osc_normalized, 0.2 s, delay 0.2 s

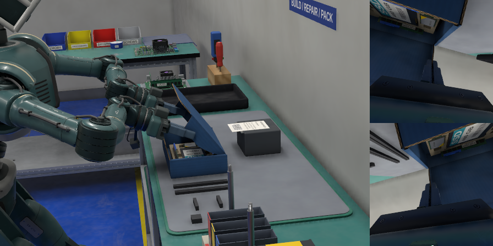R 521 -138 131, 92 -3 -40, 4 100 3, 2. L 522 83 129, 92 3 -40, -4 100 -3, 2. Base. Camera 347 -1727 684, 10 95 -31, 99 -12 -6

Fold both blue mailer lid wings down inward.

[-0.031, 0.000, -0.054, 0.002, -0.145, 0.002, 1.00, -0.029, -0.004, -0.057, -0.002, -0.146, -0.006, 1.00, 0.000, 0.000, 0.000]
